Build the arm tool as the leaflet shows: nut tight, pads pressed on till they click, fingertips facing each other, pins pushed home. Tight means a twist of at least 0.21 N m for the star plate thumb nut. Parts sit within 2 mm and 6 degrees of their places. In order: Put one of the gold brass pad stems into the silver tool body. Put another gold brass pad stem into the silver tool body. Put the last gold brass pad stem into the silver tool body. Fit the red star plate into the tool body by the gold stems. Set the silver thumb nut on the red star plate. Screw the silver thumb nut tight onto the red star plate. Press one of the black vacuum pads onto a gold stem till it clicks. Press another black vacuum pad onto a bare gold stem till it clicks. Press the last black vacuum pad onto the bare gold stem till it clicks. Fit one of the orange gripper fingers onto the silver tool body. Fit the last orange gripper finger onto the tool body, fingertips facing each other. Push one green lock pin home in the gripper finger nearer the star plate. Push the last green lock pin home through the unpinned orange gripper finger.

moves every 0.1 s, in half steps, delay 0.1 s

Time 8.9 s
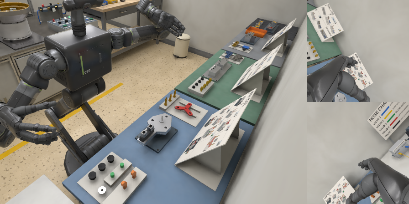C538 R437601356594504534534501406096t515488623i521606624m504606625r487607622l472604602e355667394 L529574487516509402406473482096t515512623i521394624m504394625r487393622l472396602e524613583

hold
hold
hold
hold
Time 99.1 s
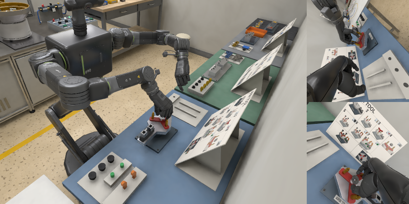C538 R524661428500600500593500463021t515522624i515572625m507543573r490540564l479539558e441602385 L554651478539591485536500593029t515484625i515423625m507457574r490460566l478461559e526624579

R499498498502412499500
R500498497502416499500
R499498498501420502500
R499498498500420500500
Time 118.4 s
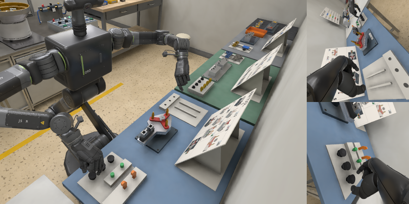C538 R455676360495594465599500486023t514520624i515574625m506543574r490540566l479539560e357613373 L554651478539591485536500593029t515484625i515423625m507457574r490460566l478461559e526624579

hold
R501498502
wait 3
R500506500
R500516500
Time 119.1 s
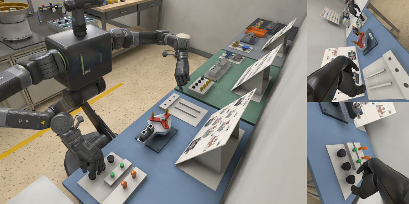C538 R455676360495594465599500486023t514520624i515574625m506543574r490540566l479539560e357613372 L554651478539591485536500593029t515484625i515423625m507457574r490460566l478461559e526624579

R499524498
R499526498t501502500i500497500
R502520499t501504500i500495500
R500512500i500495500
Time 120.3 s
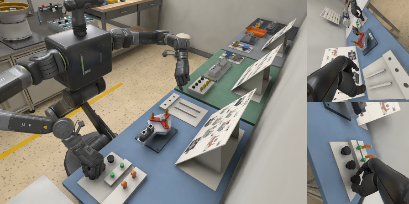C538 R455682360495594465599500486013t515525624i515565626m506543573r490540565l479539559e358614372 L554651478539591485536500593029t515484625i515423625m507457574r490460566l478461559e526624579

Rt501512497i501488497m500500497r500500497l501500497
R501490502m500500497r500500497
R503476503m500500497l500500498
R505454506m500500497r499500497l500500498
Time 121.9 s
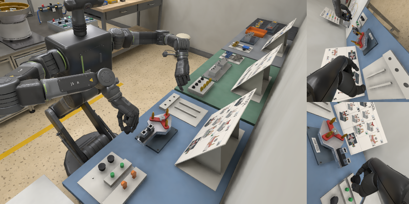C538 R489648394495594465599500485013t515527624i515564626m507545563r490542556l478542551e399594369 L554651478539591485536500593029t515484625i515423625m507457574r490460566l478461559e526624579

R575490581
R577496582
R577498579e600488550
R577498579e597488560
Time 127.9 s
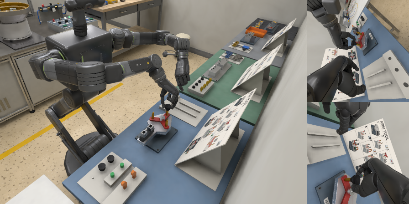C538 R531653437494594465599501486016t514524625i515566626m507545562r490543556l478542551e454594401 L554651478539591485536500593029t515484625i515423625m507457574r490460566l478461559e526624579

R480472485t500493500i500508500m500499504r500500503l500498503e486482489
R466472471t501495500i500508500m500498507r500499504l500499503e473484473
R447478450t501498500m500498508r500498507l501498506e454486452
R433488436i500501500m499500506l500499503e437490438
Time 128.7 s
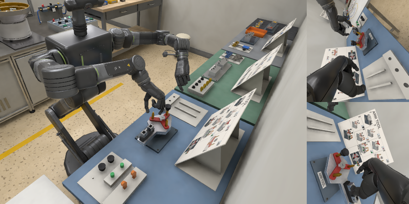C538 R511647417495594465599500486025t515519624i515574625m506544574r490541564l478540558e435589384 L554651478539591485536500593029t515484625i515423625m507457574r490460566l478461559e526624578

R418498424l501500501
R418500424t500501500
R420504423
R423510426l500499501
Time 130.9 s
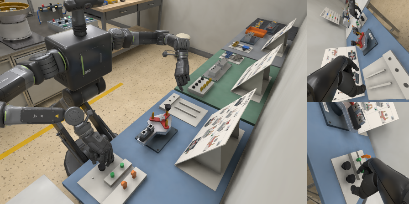C538 R462676370495594466599500486023t515520624i515574625m506543574r490540566l479539560e366611369 L554651478539591485536500593029t515484625i515423625m507457574r490460566l478461559e526624579

hold
hold
hold
R497506500
R497514500
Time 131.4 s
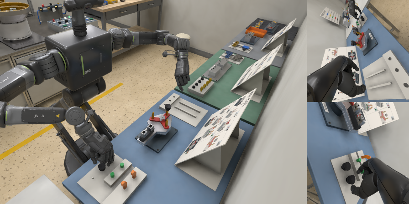C538 R462676370495594466599500486023t515520624i515574625m506543574r490540566l479539560e367611369 L554651478539591485536500593029t515484625i515423625m507457574r490460566l478461559e526624579

R498522501
R500526500t500502500i500498500
R500520500t500504500i500495500
R500512500
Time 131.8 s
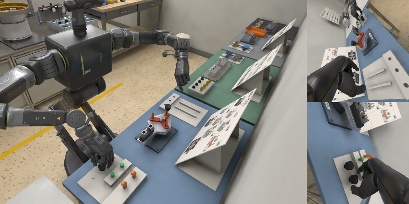C538 R462680370495594466599500486023t515521624i515574625m506543574r490540566l479539560e368612369 L554651478539591485536500593029t515484625i515423625m507457574r490460566l478461559e526624579

R500504503t500503500i500495500
Rt500503500i500495500
Rt500503500i500495500
Rt500503500i500495500
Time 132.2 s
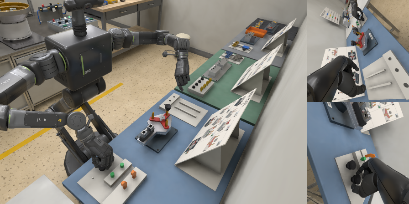C538 R462682370495594466599500486016t515525624i516568626m506543574r490540566l479539560e368613368 L554651478539591485536500593029t515484625i515423625m507457574r490460566l478461559e526624579

Rt500501500i500498499
Rt500505499i500494498m500500499r500500499l500501499
Rt501509498i501491497m500500497r500500497l501500497
Rt501511497i501490497l501500497
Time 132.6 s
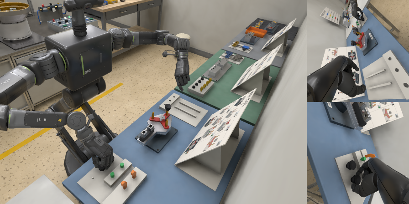C538 R462682370495594466599500486014t515525624i516566625m506543574r490540566l479539560e368613368 L554651478539591485536500593029t515484625i515423625m507457574r490460566l478461559e526624579

Ri501490497m500500497r500500497l501500497
Rm500500497r500500497l501500497
Rm500500497
R500490500m500500497r500500497l500500498
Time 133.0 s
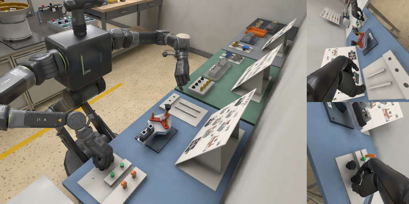C538 R462682370495594466599500486012t515527624i515565625m506544570r491540562l479539556e368613368 L554651478539591485536500593029t515484625i515423625m507457574r490460566l478461559e526624579

R500478500
R505454503t500510498i502490498m500500497r499501497l500501498
R513434510
R530422525m500500497l500501498e527468496 Le500500500
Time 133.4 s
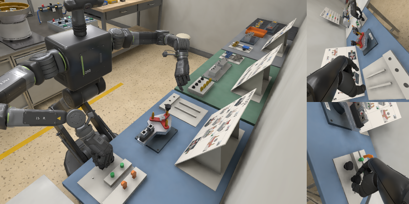C538 R463678370495594466599500486012t515527624i515565625m506544567r490540559l479539553e368612369 L554651478539591485536500593029t515484625i515423625m507457574r490460566l478461559e526624579

R546424535e554462490
R563428547500500500500m500501498r500501499l500501499e578456491
R573436552
R578438555
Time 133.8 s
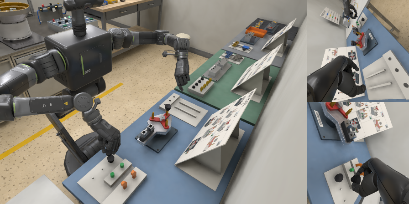C538 R472662377495594466599500486012t515527624i516565625m506544564r490541557l478541551e378604367 L554651478539591485536500593029t515484625i515423625m507457574r490460566l478461559e526624579

R578440558r500501499l500501500
R576446557e595458513
R578454558e601458524
R582468560e604468530
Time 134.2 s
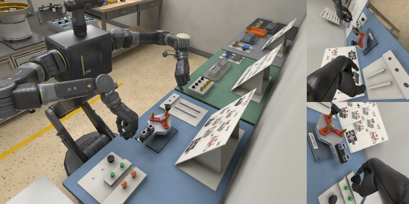C538 R488650389495594466599500486012t515527624i516565625m506545563r490542556l478542551e398596368 L554651478539591485536500593029t515484625i515423625m507457574r490460566l478461559e526624579

R586482565e604480534
R587492563e602486541
R587496563e600490548
R586500565e597498553
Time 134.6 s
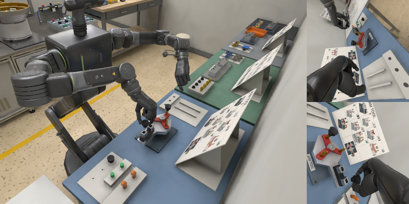C538 R507646402494594466599501486012t515527624i516565625m506545563r490542556l478542551e420590376 L554651478539591485536500593029t515484625i515423625m507457574r490460566l478461559e526624579

R584500563e591506555
R571508553e573510549
R555514540e557512542
R532518523e533510525
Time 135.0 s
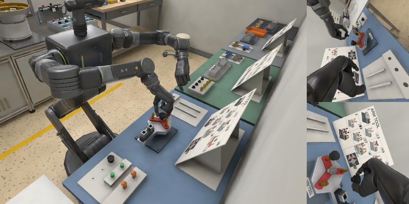C538 R524647415494594466599501486012t515527624i516565625m506545563r490542556l478542551e439591387 L554651478539591485536500593029t515484625i515423625m507457574r490460566l478461559e526624579

R513518510
R503506503
R498504501
hold
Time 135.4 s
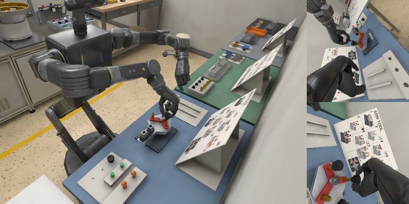C538 R529650418495594466599500486013t515527624i516565625m506545563r490542556l478542551e444593391 L554651478539591485536500593029t515484625i515423625m507457574r490460566l478461559e526623579

hold
hold
hold
R495498497
R493498498
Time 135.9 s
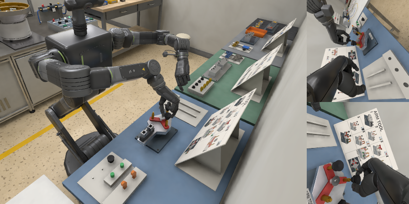C538 R529650418495594466599500486013t515527624i516565625m506545563r490542556l478542551e444593391 L554651478539591485536500593029t515484625i515423625m507457574r490460566l478461559e526623579

hold
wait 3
R499498498
R499500498
R499502498
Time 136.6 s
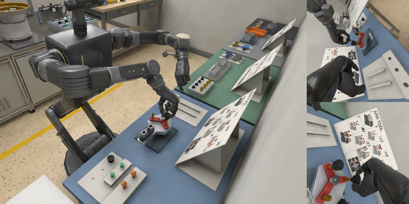C538 R529650418495594466599500486013t515527624i516565625m506545563r490542556l478542551e444593391 L554651478539591485536500593029t515484625i515423625m507457574r490460566l478461559e526623579

R496504498
R496504498
R497504500
R497506500
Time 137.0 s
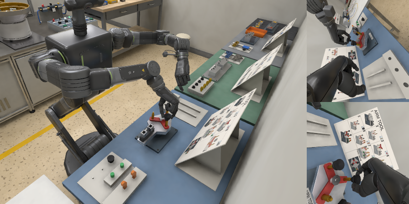C538 R529652418495594466599500486013t515527624i516565625m506545563r490542556l478542551e444593390 L554651478539591485536500593029t515484625i515423625m507457574r490460566l478461559e526623579

hold
hold
hold
R497500500t502519494i502481493m500500501r500500501
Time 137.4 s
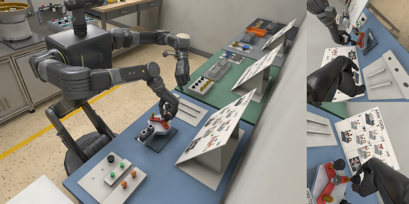C538 R529653418495594466599500486013t515527624i516565625m506545563r490542556l478542551e444594390 L554651478539591485536500593029t515484625i515423625m507457574r490460566l478461559e526623579

R497502500t504530489i505471487l501499501
R497504500t505533487i506468485
Rt504534486i506467485m500500499r500501499l501500500
R497504500l500501499
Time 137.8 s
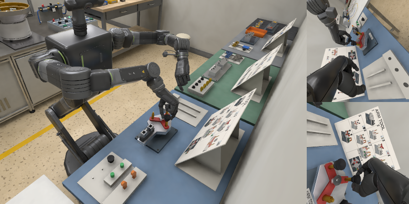C538 R529653418495594466599500486012t516527624i515564625m506544564r490542557l479541552e444594390 L554651478539591485536500593029t515484625i515423625m507457574r490460566l478461559e526623579

R497508500
R497512500
R497518500
R496522498
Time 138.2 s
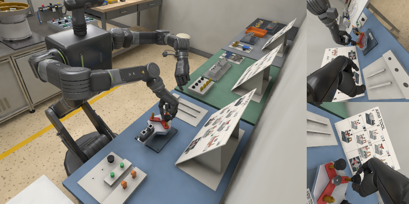C538 R529654418495594465599500486011t515528624i516564625m506545563r490543556l478542551e444595390 L554651478539591485536500593029t515484625i515423625m507457574r490460566l478461559e526623579

R496524498
hold
hold
R497512497
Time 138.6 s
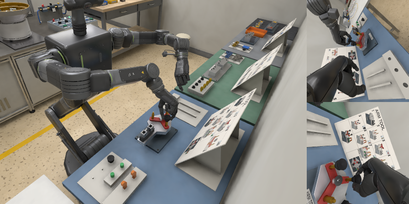C538 R529654418496594465599499486011t514528624i516565625m506544563r490543556l478542551e445595390 L554651478539591485536500593029t515484625i515423625m507457574r490460566l478461559e526623578

R497502497
R497496497
R496492498
R496490498
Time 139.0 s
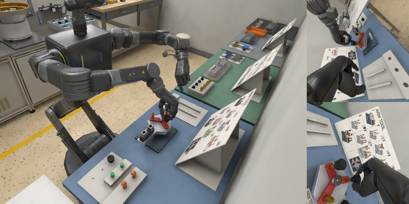C538 R529654418495594466599500486011t515528624i516564625m506544563r490543556l478542551e444595390 L554651478539591485536500593029t515484625i515423625m507457574r490460566l478461559e526624578

R497492500
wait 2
R497494500t502526491i503474490
R497496500t501509498i501491498
R497498500t500499500i501500500
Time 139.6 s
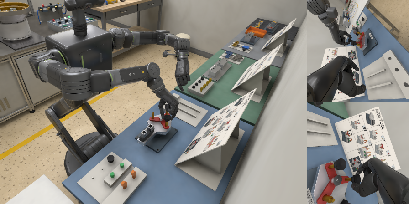C538 R529654418495594466599500486012t515528624i516565625m506544563r490543556l478542551e444595390 L554651478539591485536500593029t515484625i515423625m507457574r490460566l478461559e526623579

R496496498t500499500i501501500
R494488499t500499500i500502500
R493480498t500498500i500502500
R478472489500496500500t500494500i500505500m500500502r500499501l500499501e481482489
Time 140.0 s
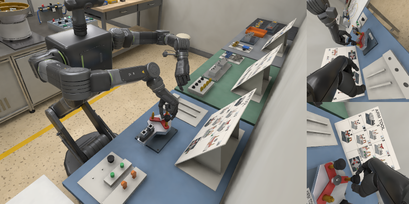C538 R529653418495594466599500486016t515525624i517568626m506544563r490543556l478542551e444595390 L554651478539591485536500593029t515484625i515423625m507457574r490460566l478461559e526623579

R461470477500492500500i499506499m500499506r500500503l500500503e460480473
R436476462500488500500i499505499r500499504l500499504e435484455
R419486450502484499500t500499500i499502500m500500506r500497505l501498506e415496443
R409496445503482500500i499499500m500500506r500497504e399506438
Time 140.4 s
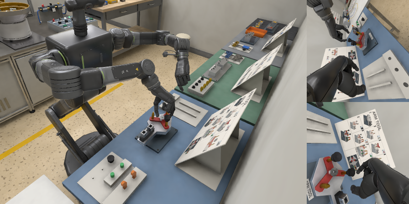C538 R522647413497594465600500491024t515520624i516574625m506543568r490543559l478542554e436591384 L554651478539591485536500593029t515484625i515423625m507457574r490460566l478461559e526624579

R405500443501482502500r500498504l500500502e389510443
R405500443500480500500m500500503r500500502l500500502e385510454
R404500441500480500500r500500502e374518458
R405510443501480502500e377528468
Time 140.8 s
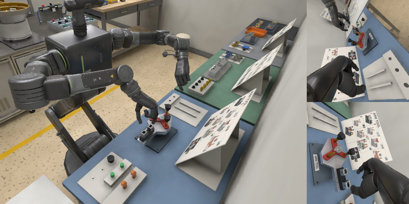C538 R503647401502594465600499505024t515520624i515574625m506543573r490539564l478540558e413592372 L554651478539591485536500593029t515484625i515423625m507457574r490460566l478461559e526624579

R410522446501482502500r500500502l500499501
R420542452500482500500r500501501
R428562455500480500500
R435574460501480502500
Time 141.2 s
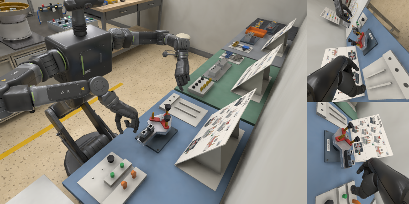C538 R485652390507594466598499518024t515520624i515574625m506543574r490540566l478539560e388600367 L554651478539591485536500593029t515484625i515423625m507457574r490460566l478461559e526624579

R439576462501482502500
R446574469500484500500
R456568474500484500500
R472550484500488500500
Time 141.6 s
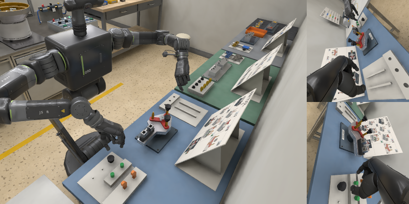C538 R473668382511594468595500531024t515520624i515574625m506543574r490540566l478539560e371609368 L554651478539591485536500593029t515484625i515423625m507457574r490460566l478461559e526624579

R485532491
R495514497498498501500
hold
R500498500500500500500
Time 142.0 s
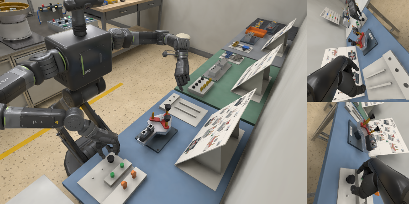C538 R469676380513594468593500537024t515520624i515574625m506543574r490540566l478539560e367612369 L554651478539591485536500593029t515484625i515423625m507457574r490460566l478461559e526624579

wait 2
R498498501
hold
R498502501
R500510500
R500518500e506498498
